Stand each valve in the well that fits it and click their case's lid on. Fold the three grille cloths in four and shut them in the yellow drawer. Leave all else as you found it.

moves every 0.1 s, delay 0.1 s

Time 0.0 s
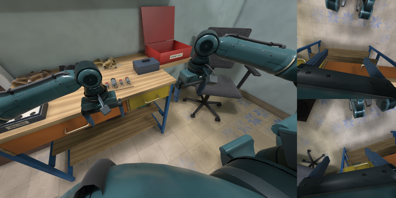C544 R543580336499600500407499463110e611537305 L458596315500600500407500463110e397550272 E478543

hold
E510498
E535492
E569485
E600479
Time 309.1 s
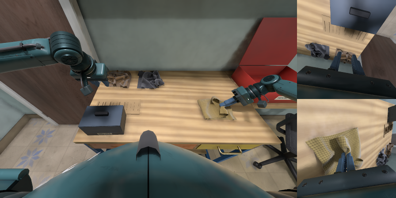C549 R603618341436577501423436499004e625550271 L449579340499591542400500498032e382528282 E500549

hold
hold
R500500500500500501500
R501502500500500502500
R502504499500500502500
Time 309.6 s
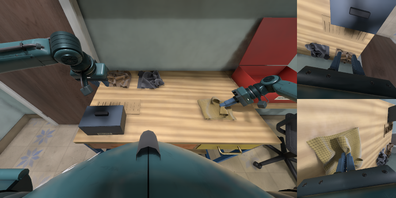C549 R604619341435576501424435499004e625551272 L449579340499591542400500498032e382528282 E500549

R502505499500500502500
R503505499500500502500
R503505499500500503500
R502504500
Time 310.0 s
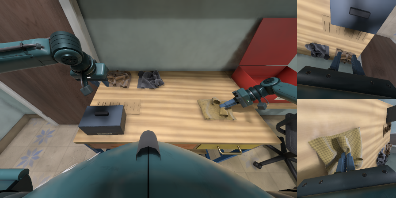C549 R605621341433574501426433499004e624552273 L449579340499591542400500498032e382528282 E500549

R501503500500500501500
hold
hold
hold
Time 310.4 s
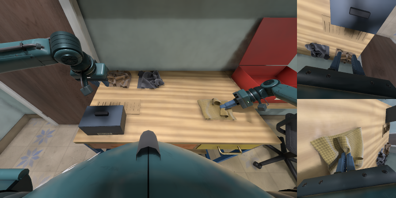C549 R605622340432573501427432499004e624553273 L449579340499591542400500498032e382528282 E500549

hold
hold
R500500500500500500510
R500500500500500500506
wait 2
R500500500500500500508
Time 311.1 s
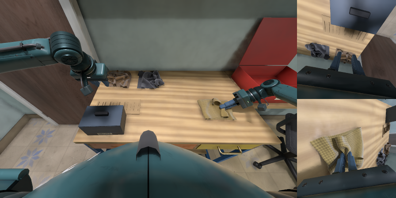C549 R605622340432573501427432499010e624553273 L449579340499591542400500498032e382528282 E500549

hold
hold
hold
R500500500500500500504
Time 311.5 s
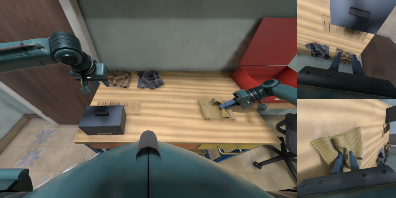C549 R605622340432573501427432499018e624553273 L449579340499591542400500498032e382528282 E500549

hold
hold
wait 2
R504499500
R509497500
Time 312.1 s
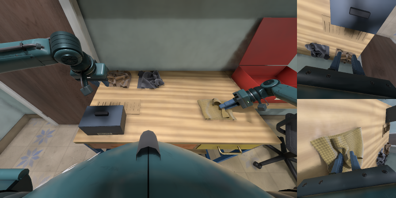C549 R605622340432573501427432499022e624553273 L449579340499591542400500498032e382528282 E500549

R517494500
R524492501500500499500
R527488501500500495500
R526485501500500490500
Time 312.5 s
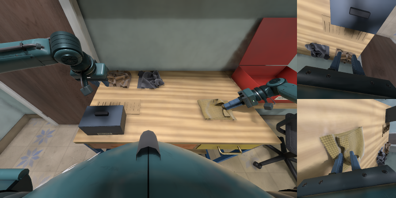C549 R614619341433574502426433499022e623552275 L449579340499591542400500498032e382528282 E500549

R525482500500500486500
R523481500500500485500e508480492
R516486500500500489500
R509492500500500493500
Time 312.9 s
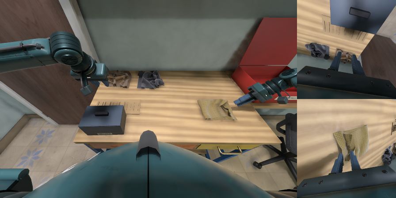C549 R624611341449586502414449499022e626545272 L449579340499591542400500498032e382528282 E500549

R504497500
hold
hold
hold
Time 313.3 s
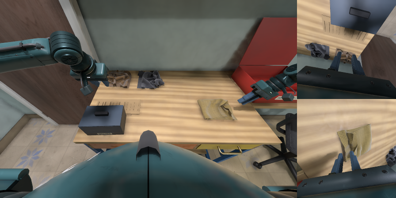C549 R625610341452588502412452499022e626544271 L449578340499591542400500498032e382528282 E500549

hold
R500499499501499499500
R500499497502498498500
R499499493503497496500
R498499489505495494503
R498498485507493492500
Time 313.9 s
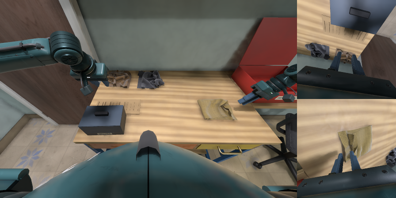C549 R625609339456590503410456494022e629543266 L449578340499591542400500498032e382528282 E500549

R498497482509491490500
R497496480511490489500
R496496480511489488500
R496496480511489488500
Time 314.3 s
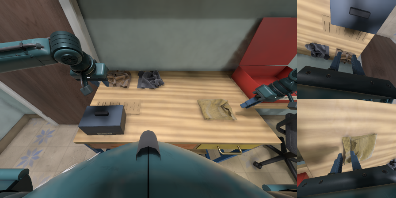C549 R624608331470595511407473477025e634539250 L449578340499591542400500498032e382528282 E500549

R496496480510489488503
R496496479510490488500
R496496479511490488504
R496497479511489488500
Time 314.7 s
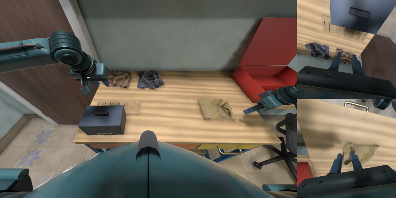C549 R622606322485596523409496459029e635537234 L449578340499591542400500498032e382528282 E500549

R496497480510489488500
R496499480510489489500
R495501479510488489500e495496465
R494505477510487489500
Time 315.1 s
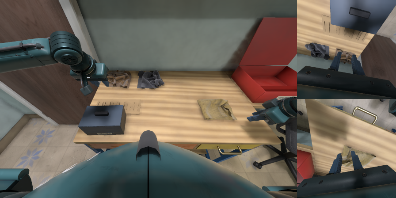C549 R621605313498593537418519446029e633534220 L449578340499591542400500498032e382528282 E500549

R493508476510487490503
R493512475509487491500
R492513476510486491500
R492513475510486491500
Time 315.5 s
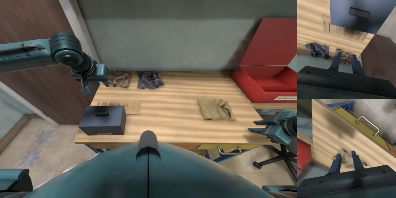C549 R618610303503586550435540435032e629531207 L449579340499591542400500498032e382528282 E500549

R492513475509486491500
R492512475509486491500
R492512477509487491500
R494507486506492494500e491501485
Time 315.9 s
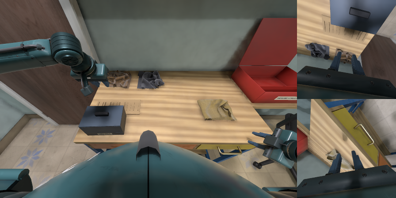C549 R614615292503578562456557430032e623531194 L449579340499591542400500498032e382528282 E500549

R498503495e500494503
Re505488510
Re505489511
Re505489511
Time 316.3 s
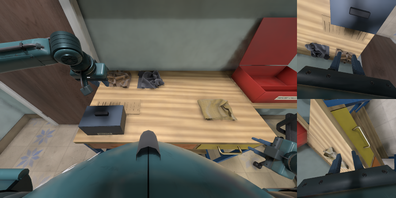C549 R613616289502576565462561431032e624527197 L449578340499591542400500498032e382528282 E500549

Re504490510
Re504490510
Re504489510
Re503491510
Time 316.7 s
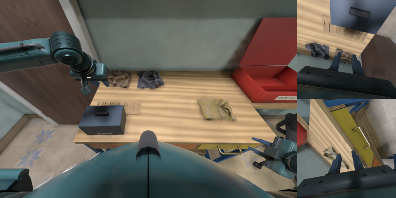C549 R613616289502576565462561430032e626523201 L449579340499591542400500498032e382528282 E500549

Re503492509
Re503492510
Re503491510
Re502492510
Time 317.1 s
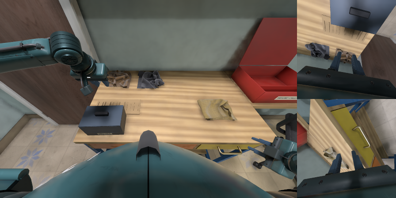C549 R613616289502576565462561430032e627519205 L449579340499591542400500498032e382528282 E500549

Re502492511
Re502492511
Re502492511
Re502492512
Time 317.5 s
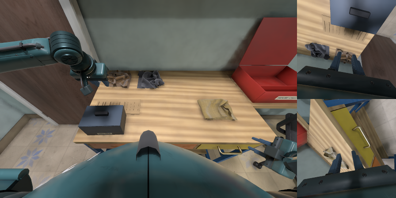C549 R613616289502576565462561430032e628515210 L449578340499591542400500498032e382528282 E500549

Re502491513
Re502491514
Re502492514
Re501492515
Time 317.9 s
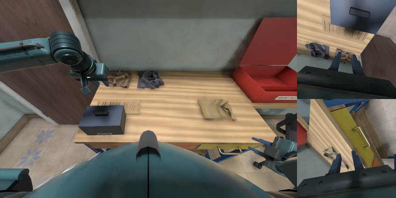C549 R613616289502576565462561430032e628512216 L449578340499591542400500498032e382528282 E500549

Re501491516
R500500499500500501500e500491516
Re500491517
Re500492519
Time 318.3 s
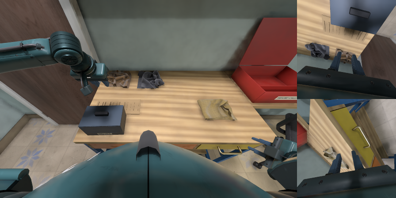C549 R613616289502576565462561430032e629508223 L449579340499591542400500498032e382528282 E500549

Re500491520
R500500500500501500500e499493520
R500503497501499498503e500497520
R497509488505494495500e504508515
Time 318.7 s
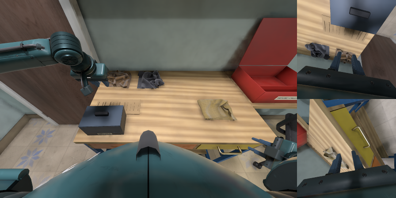C549 R613617289502576565462561430032e628505232 L449579340499591542400500498032e382528282 E500549

R494517482509489492500
R493525482511488490500
R494531485512490489500
R495535488513491490500
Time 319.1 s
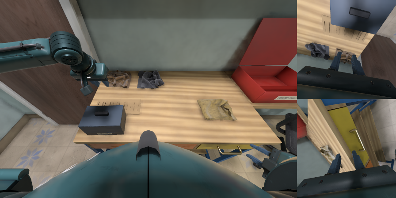C549 R611625282500566575481574435035e633520235 L449579340499591542400500498032e382528282 E500549

R495536491512493491500
R496532494510494492500
R497524495508496494500
R499515497505498496500
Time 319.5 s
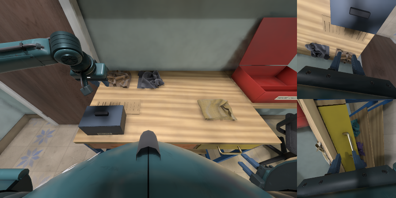C549 R609639279499552585497585448035e635542236 L449579340499591542400500498032e382528282 E500549

R499507499502499498500
R500503500
hold
hold
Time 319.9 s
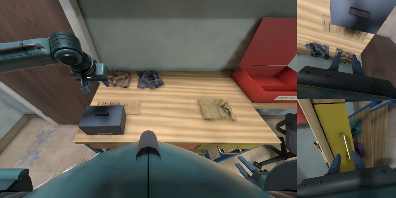C549 R609642278499550587500587450035e635545236 L449579340499591542400500498032e382528282 E500549

R500502503
R500506508
R500512514
R501515518
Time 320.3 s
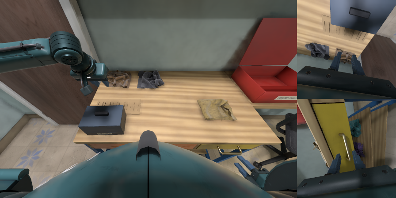C549 R609644280499550587500587450035e634547237 L449579340499591542400500498032e382528282 E500549

R500516520
R500514521
R500510517
R500506511
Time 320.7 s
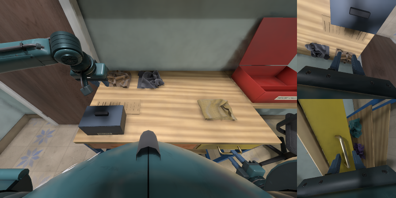C549 R609651289499550587500587450035e633553238 L449579340499591542400500498032e382528282 E500549

R500503505
hold
hold
R500500500
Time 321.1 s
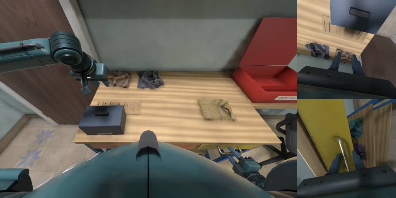C549 R609652291499550587500587450035e633554238 L449579340499591542400500498032e382528282 E500549

R500500500500500500465
hold
hold
hold
hold
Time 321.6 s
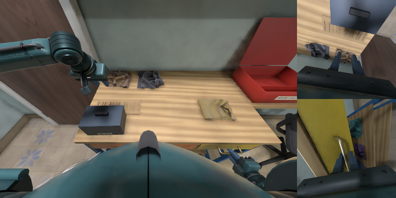C549 R609651292499549587500587451010e633554238 L449579340499591542400500498032e382528282 E500549

hold
hold
hold
R500502496
R500502492
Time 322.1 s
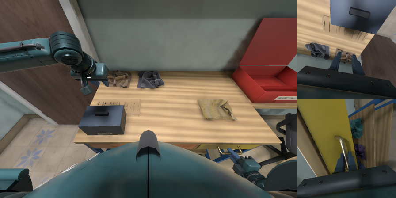C549 R609651291499549587501587451010e633554238 L449579340499591542400500498032e382528282 E500549

R500502489
R500502489
R500502489
R500502490
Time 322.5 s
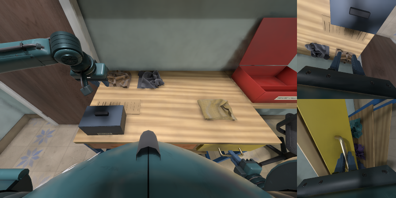C549 R609651288499549587501587451010e633554238 L449579340499591542400500498032e382528282 E500549

hold
hold
hold
R500502496
R500502494
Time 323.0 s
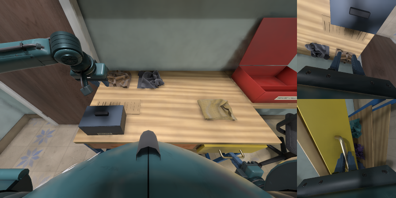C549 R609651287499549587502587451010e633553237 L449579340499591542400500498032e382528282 E500549

R500502490
R500502485
R500502479
R500502475
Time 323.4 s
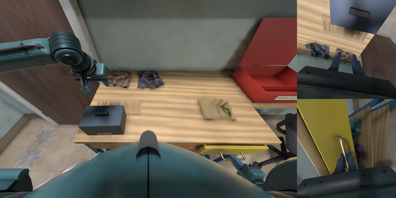C549 R609651283499549587502587451010e633554237 L449579340499591542400500498032e382528282 E500549

R500502473
R500502473
R500502472
R500502472
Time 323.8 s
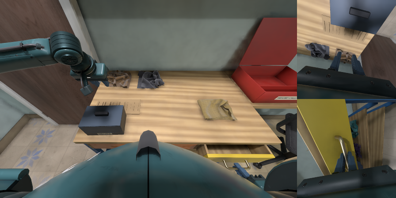C549 R609651272499549587502587451010e633555235 L449579340499591542400500498032e382528282 E500549

R500502472
R500502472
R500502472
R500502472499501501500
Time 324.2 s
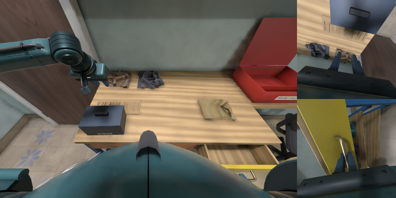C549 R609651261499549587502587451010e633556233 L449579340499591542400500498032e382528282 E500549

R500502471
R500502472
R500502473
R500502474
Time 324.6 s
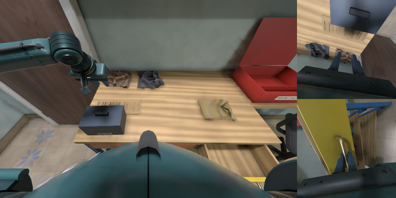C549 R609651250499549587502587451010e632559230 L449579340499591542400500498032e382528282 E500549

R500502477
R500502482
R500502488
R500502493
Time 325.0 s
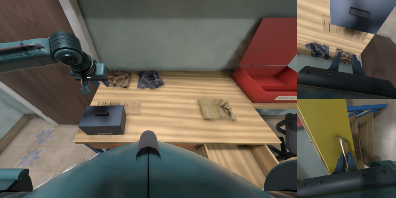C549 R609651242499549587502587451010e631562228 L449579340499591542400500498032e382528282 E500549

R500502496
hold
hold
hold
R500502493
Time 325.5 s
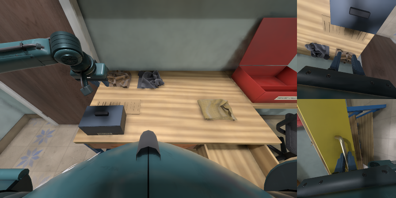C549 R609651242499549587502587451010e631562228 L449579340499591542400500498032e382528282 E500549

R500502489
R500502486
R500502485e497507499
R500502485
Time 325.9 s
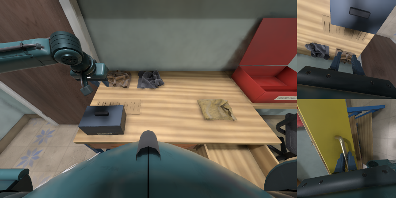C549 R609651237499549587502587451010e630564227 L449579340499591542400500498032e382528282 E500549

R500502488
R500502492
hold
hold
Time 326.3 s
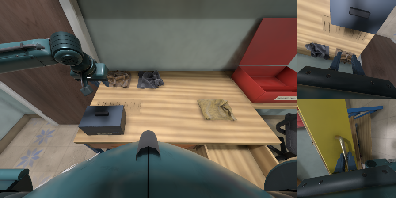C549 R609651234499549587502587451010e629565227 L449579340499591542400500498032e382528282 E500549

R500502492
R500502486
R500502482
R500502484
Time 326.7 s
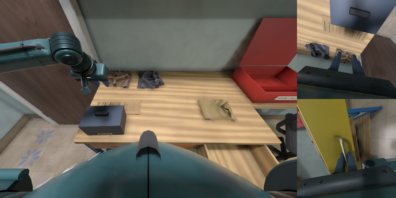C549 R609651230499549587502587451010e629567225 L449579340499591542400500498032e382528282 E500549

R500502489
hold
hold
hold
R500502493
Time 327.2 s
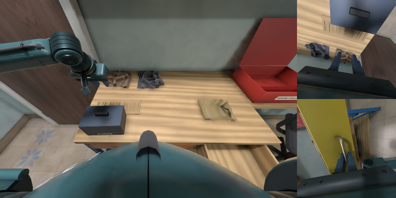C549 R609651228499549587502587451010e628567224 L449579340499591542400500498032e382528282 E500549

R500502487
R500502483
R500502484
R500502489
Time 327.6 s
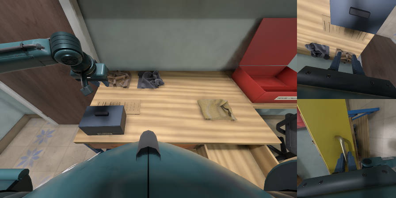C549 R609651222499549587502587451010e627569222 L449579340499591542400500498032e382528282 E500549

hold
hold
hold
R500502494
R500502489
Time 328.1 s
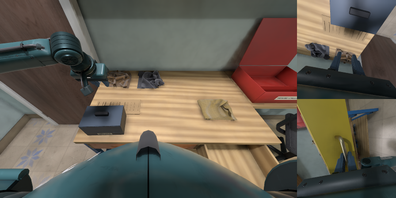C549 R609651221499549587502587451010e626570221 L449579340499591542400500498032e382528282 E500549

R500502486
R500502487
R500502491
hold
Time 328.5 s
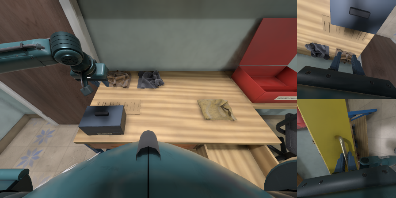C549 R609651217499549587502587451010e625571219 L449579340499591542400500498032e382528282 E500549

hold
hold
R500502498499501501525
hold
hold
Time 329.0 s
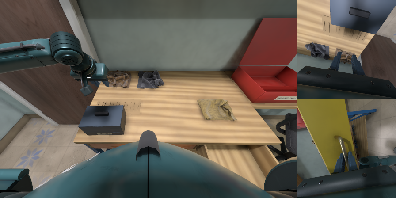C549 R609652216499549587501587451021e625572218 L449579340499591542400500498032e382528282 E500549

R500500500
hold
hold
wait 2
R500499498
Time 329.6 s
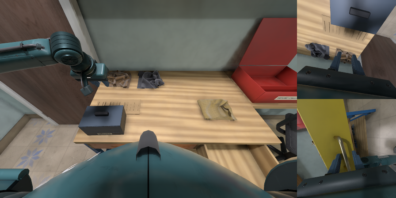C549 R609652216499550587501587450035e625571219 L449579340499591542400500498032e382528282 E500549

R500497495
R501491490499500500500
R502485487498500500500
R504476488497500500500
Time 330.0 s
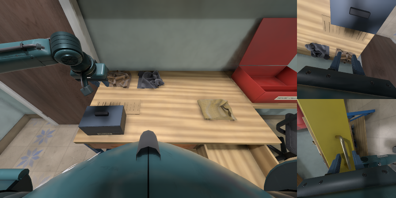C549 R609648212499551586501586449035e625570218 L449579340499591542400500498032e382528282 E500549

R506468492496500500500
R508462500494500500500
R508461508493500500500
R507465517494500500500
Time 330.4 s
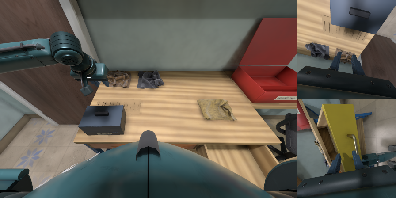C549 R612633212500558581501581442035e632556224 L449579340499591542400500498032e382528282 E500549

R506471525495500500500
R504479535496500501500
R502486542497499501500
R500490544498499500500
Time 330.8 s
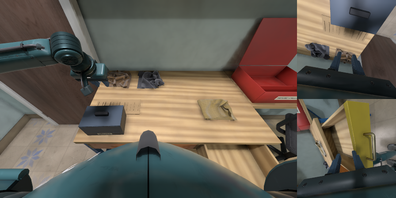C549 R614623226499564577500577436035e635537234 L449579340499591542400500498032e382528282 E500549

R500492543498500500500
R500494537
R500496529499500500500
R500497518
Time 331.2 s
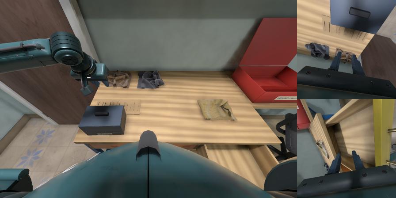C549 R614620242500566575500575434035e634524240 L449579340499591542400500498032e382528282 E500549

R500498509
R500500504
hold
hold
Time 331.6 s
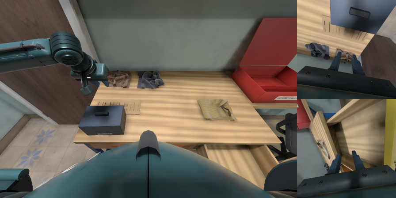C549 R614620245500566575501575434035e634522241 L449579340499591542400500498032e382528282 E500549

hold
R500499502
R499499507499500500500
R499498516
R498497525498499500504
